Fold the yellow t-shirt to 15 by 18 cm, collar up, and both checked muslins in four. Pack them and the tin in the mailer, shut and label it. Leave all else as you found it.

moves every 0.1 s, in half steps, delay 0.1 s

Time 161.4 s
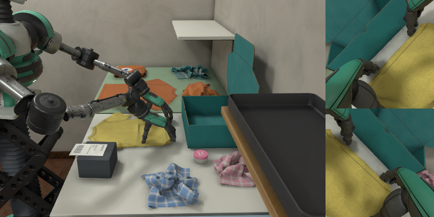C523 R499647521503600500597497524096t515489623i521605624m504605625r487606621l472604602e420585450 L497647567503600500402503518096t515508624i521394624m504394625r487394622l472397603e409590629

R493442503499492504500i500488501m500488500r500488500 L488442510500510502500t499487500m500512500r500512500
R493430505499490504500t500510500i500488500m500488500r500488500l500495503 L481430513499514504500t499491500i500510500m500512500r500512500l500509504
R492434509499488504500t500510500i500489500m500488500r500488500l500494503 L475432514501522504500t500490500i500511500m500512500r500512500l500508502
R496446511499484504500t500514500i500489500m500488500r500488500l500492503 L473444513502528502500t500488500i500513500m500512500r500512500l500510502
R500456512500482502500t500513500i500489500m500488500r500488500l500489502 L473456515500532502500t500490500i500512500m500512500r500512500l500513501e485468536
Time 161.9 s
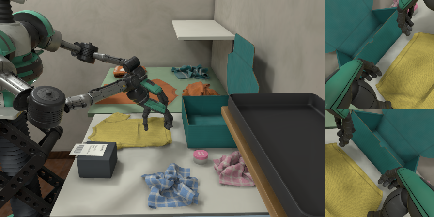C523 R498632523501600500595500532063t515509625i521586626m504587625r487587622l472594608e422579447 L493632570501600500405501531058t515488625i521417625m504413625r487413622l472411609e408584635

R499462514500482500500t500510500i500489500m500488500r500488500l500489501 L473462515500534502500t500491500i500512500m500512500r500512500l500512500
R499464518500480500500t500509500i500488500m500488500r500488500l500488500 L473464515500534500500t500492500i500505500m500512500r500512500l500511500
R498466522500480500500t500501500i500498500m500499500r500495500l500490500 L471466513500534500500t500498500i500505500m500507500r500505500l500504500
R499468526502482500500t501515497i500492499m500496499r500495500l500490500 L469468512500536500500t500497500i500503500m500505500r500505500l500505500
R500470531502482500500t500501500i500496500m500497500l500498500 L469470514500536502500t500497499m500501500r500503500
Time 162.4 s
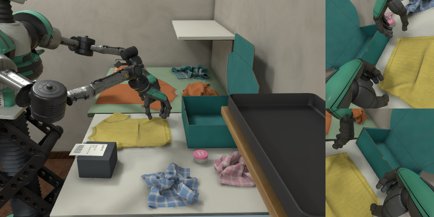C523 R497622527500600500588500548036t515522625i521573626m504573625r487572622l472576609e424575448 L486622574501600501419500558032t515477625i521430625m504429625r487428622l472426610e403577643

R500472533500480500500t500506499i500494499m500497500l500497500 L466472516500536502500t501488497i500506498m500502499
R499472535500480500500t501516495i499489497m500493498l500498500 L466474516500534500500t500497500i500502500m500501500
R499474538500482500500t500501500i500498500m500499500e516484523 L465476514500534500500t500502500i500499500m500502500
R500476541500482500500t500495501i500503501 L462478515500534502500
R500478543500482500500m500502501 L462480515500536502500
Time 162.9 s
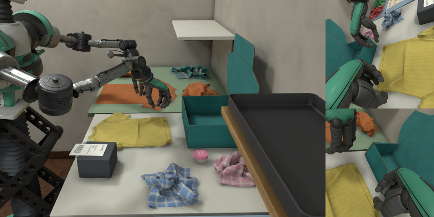C523 R497615537500600500578500562015t516535622i521563624m504567624r487569622l472571609e428572453 L477615577500600500441500581025t515473624i521433625m504431625r487431622l472429609e398573648

R501482547500480500500 L460482515500536500500
R501484549500480500500 L459484514500534500500
R500486553500482500500 L459486514500534502500
R502488555500482500500 L458488516500536502500
R503488558500482498500 L456492516500536500500
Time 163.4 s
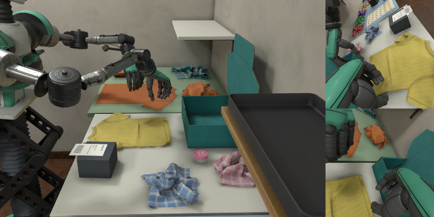C523 R498611550499600499566501575027t515526624i521568625m504569625r487569622l472571609e432570463 L466611581500600500469500595028t515475624i521432625m504432625r487431622l472429609e394571652

R504492556500482498500 L458494516500532500500
R502494551502484500500 L461496513500528502500e488484510
R502498541502488500500 L469498510500522502500e490488508
R500498531500492498500 L478498506500516500500
L487500502
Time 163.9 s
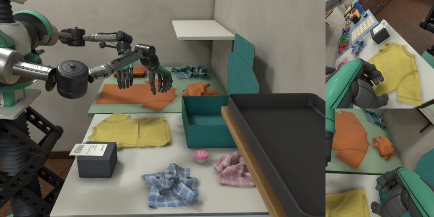C523 R499610562499600500556500583027t515526624i521568625m504569625r487569622l472571609e434568476 L457610585500600500493500600028t515475624i521432625m504432625r487431622l472429609e390568655

R499498504
hold
R500500500 L500500500
hold
R500512500e499522506 L500512500e501524496
R500530500500500502500e498558510 L500528500500500502500e503556493
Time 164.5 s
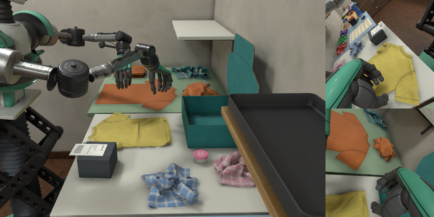C523 R499610564500600500555500584027t515526624i521568625m504569625r487569622l472571609e434568478 L456610585500600500496500600028t515475624i521432625m504432625r487431622l472429609e389568655

R500550500e498586512 L500548500e503576493
R502558500e498594512 L502556500e503580494
R502550500e500584508 L502550500e503572496
R500542500e503576507 L500544500e505566497
R498534502e503572507 L498538500e505566497
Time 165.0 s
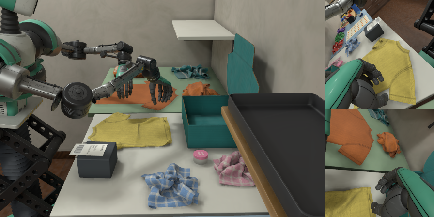C523 R499623564499600500555501584028t515526624i521568625m504569625r487569622l472571609e433588481 L456623585499600500496500600028t515475624i521432625m504432625r487431622l472429609e390585654

R498526500e505570507 L498528500e505564497
R500510500500500498500e502552509 L498510500500500498500e505548497
R500498500e501524506 Le503524496
Re499502504
hold
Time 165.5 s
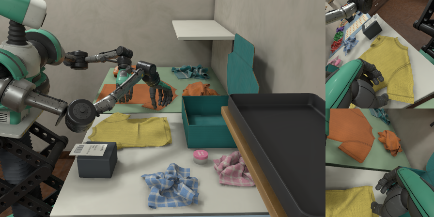C523 R499627564500600500555500584028t515526624i521568625m504569625r487569622l472571609e434602482 L456627585500600500496500600028t515475624i521432625m504432625r487431622l472429609e390599653

hold
R503502507500506500500
R504502511500514500500 L500502498
R505504517500524500500 L496504497
R504506519500530500500 L495504495
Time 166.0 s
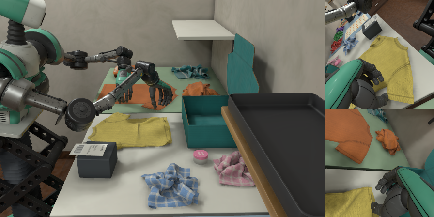C523 R499627565500600500559500581028t515526624i521568625m504569625r487569622l472571609e434602484 L456627585500600500496500600028t515475624i521432625m504432625r487431622l472429609e390599653

R504508521500532500500 L496508497
R506510520500532500500 L498510498
R507514518500532500500e501494516 L498514498
R505516517500532500500e504486511 L499516496
R504518513500532500500e507482507 L496518497
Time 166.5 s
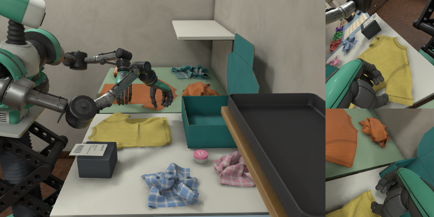C523 R501630571500600500581500559028t515526624i521568625m504569625r487569622l472571609e434602489 L455630584500600500496500600028t515475624i521432625m504432625r487431622l472429609e390599653

R502518511500532500500e506482509 L498518498
R500522508500532500500e506484511 L498520498
R500522508500532500500e506484513 L498522498
R501526504500532500500e504486513 L498524500
R502526500500532500500e503486515 L500526500
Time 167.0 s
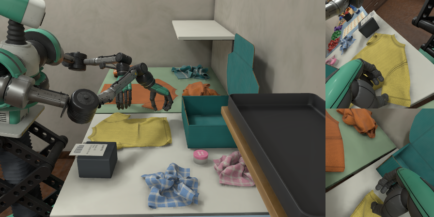C523 R501635573500600500593500536028t515526624i521568625m504569625r487569622l472571609e435597491 L454635583500600500496500600028t515475624i521432625m504432625r487431622l472429609e389600653

R500530500500530500500e501486515 L500530500
R500534500500526500500e501488516 L500536500
R500532500500520500500e501492515 L500532500
R500524500500514500500e500496510 L500524500
R500512500500508500500e501498506 L498512500
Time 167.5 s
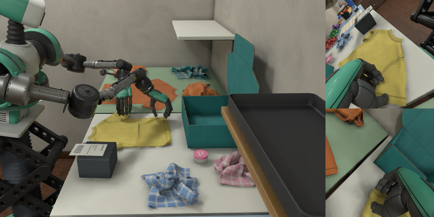C523 R502644573500600500599500511028t515526624i521568625m504569625r487569622l472571609e436594495 L455643583500600500497500600028t515475624i521432625m504432625r487431622l472429609e387602652

hold
R498500500
hold
L500500500
R500504500 L500502500
R500506500e502494500 L500506500
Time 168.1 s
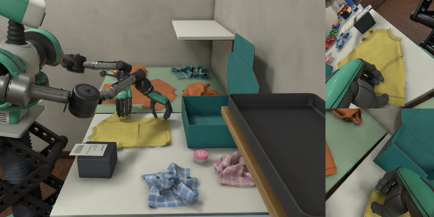C523 R502645573500600500600500509028t515526624i521568625m504569625r487569622l472571609e436594495 L454644583500600500497500600028t515475624i521432625m504432625r487431622l472429609e387603652

R500510500e504490501 L500510500
R500510498e504490501 L500512500
R500512500e502494500 L500512500
R500508500e502492500 L500508500r500502500l500502500
R498508500e504492501 L500508500t500496500i500502500m500501500r500505500l500505500
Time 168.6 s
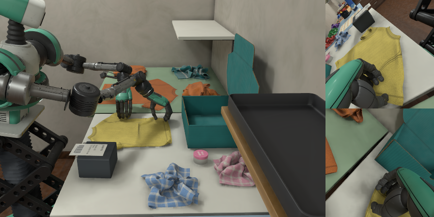C523 R502647573500600500600500509027t515526624i521568625m504569625r487569622l472571609e436592495 L454647583500600500496500600028t515475624i521432625m504432625r487431622l472429609e387603652

R500508500e502494500 L500508500t501491498i500504499m500502499
R500508500t500499501e502498500 L500508500502502502500t501490498i500505499
Rm500500501 L500508500t501494499m500502500r500502500l500502500
Lt500500501i500501500r500502500
Lt500503501i500499501l500502500
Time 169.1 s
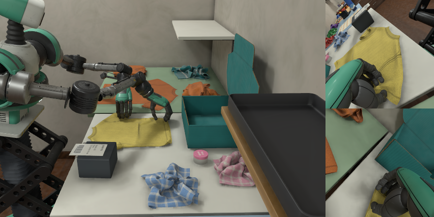C523 R502647573500600501600500509027t515526624i521568625m504568625r487569622l472571609e437590495 L454647583500600500497500600016t516466622i521436624m504434624r487436622l472434609e387604651

Rt499498500 Lt500504501r500502500l500502500
Rt500503500i500497500m500497500r500497500l500497500 Lt500501500i500501500m500501500r500502500l500502500
Rt500505500i500495500m500495500r500495500l500495500 L500508500t501488496i500507498m500504499
R496508499i500495500r500495500l500495500 L500508498t503475490i499514496m500508498
Rt500505500i500495500m500495500r500495500l500494500 L501506496t504470486i499516494m500509497
R498508498t500505500i500495500m500495500r500495500l500494500 L501504496i499513495m500507498r500502500l500502500
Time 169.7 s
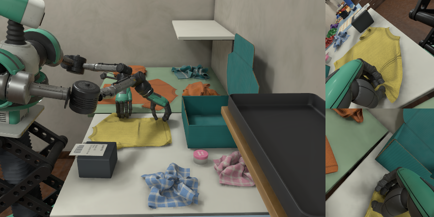C523 R501647573500600501600500509019t515530625i521564625m504564625r487564622l472566609e437591495 L454648583500600500497500600000t516457620i521442623m504441623r487439622l472437609e387604651

R498508498t500505500i500495500m500495500r500495500l500494500 L501504496t503478489i500514495m500506498r500503500l500503500
R496510497t500506500i500495500m500495500r500495500l500494500 L501504496t503478489i500515495
Rt500506500i500495500m500495500r500495500l500494500 L501504494t503477488i500516494m500507498r500503500l500503500
R498508500t500506500i500494500m500495500r500495500l501494500 L501504494500500500500t503476487i499517494r500503500l500503500
R498508500t500506499i500494500m500495500r500495500l501494500 L501506496i499518493m501507498
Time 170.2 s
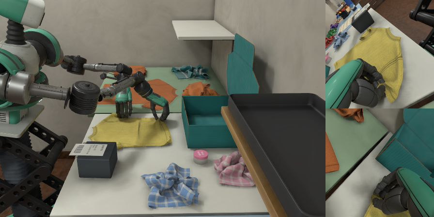C523 R500647573500600501600500509005t515536625i521557626m504556625r487557622l472557610e437591495 L454647582500600500497500600000t517456620i521442624m504444623r487443622l472441609e388605651

R498510500t500507499i500494499m500495500r500495500l500494500 L501506496t503475487m501507498r500502500l501502500
R498510498t501508500i500493499m500495500r500495500l500495500 L501506494t503474486r500502500l501502500
R496510497t501503499i500493498m500494499r500494500 Li498519493m500507497
Rt501510497i499494498m500497499 Lt502474486m500508497r500502500l500502500
Rt503526489i498485494m501492496 L500506498t502473485
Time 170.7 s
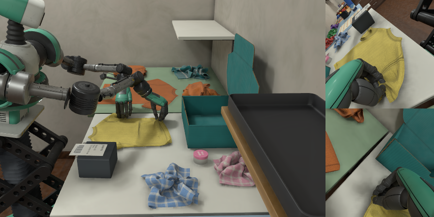C523 R500647573500600501600500509000t515538626i522553626m504552626r487549622l472549610e437591494 L455647581500600500497500600000t518456621i522442625m504447623r487446622l473444609e388605650

Rt505540480i497479490m501489494 Li498520492r500502500l500502500
Rt506544476i498476488m501487493 Lt503472484i497521491m501506497r500502500l500502500
R500510498t506543476
Rm503488494 Lt502474485i491517492m501507497r500502500l500502500
Li490516493
hold
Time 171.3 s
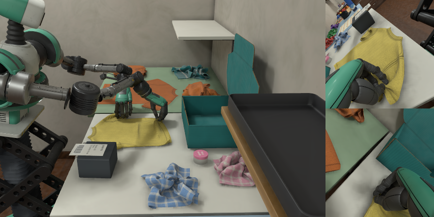C523 R499647573500600501600500509000t513541625i521552626m501551625r487547622l472549610e437591494 L455647580500600500497500600000t518452620i530446624m504448623r487449622l473447609e389605650

Li491518492m501508496
Li496522491r500501500l500501500
Li495522490m501510495
R500508498 L500506500
R501502496 L500500498t505476486i496522490
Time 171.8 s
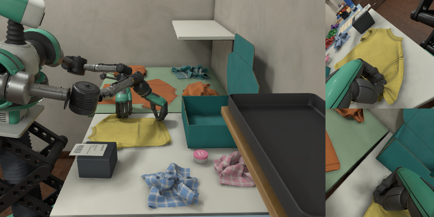C523 R499647573500600500600500509000t513541625i521552626m502552626r487547622l472549610e437591494 L455647580500600500497500600000t515450620i524443626m504446625r487450622l472448610e389605650

R501494494504500501500 L499490494t504476486
R502484492506500501500t507540477 L500476488
R500476490510500502500 L499464482i495523490m502511495r500501500l500501500
R499472485512500500500 L500464478
R499476482516500501500 L499468473t505476485
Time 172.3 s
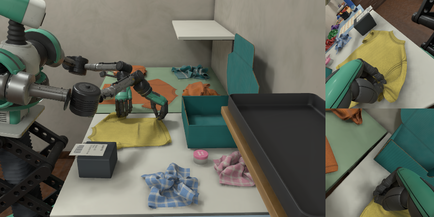C523 R500645572500600503600500509000t513541625i521552626m502552626r487547622l472549610e438591490 L455644579500600500497500600000t515450620i524443626m503446625r487451622l472449609e390605650

R500478478518500501500 L500472469t505475485i496523489
R501482476522500502500 L500474467
R501484474522500500500 L502478466
R501488472520500502500e496508446 L501482464i497524489
R501490474518500501500e495506452 L501486465
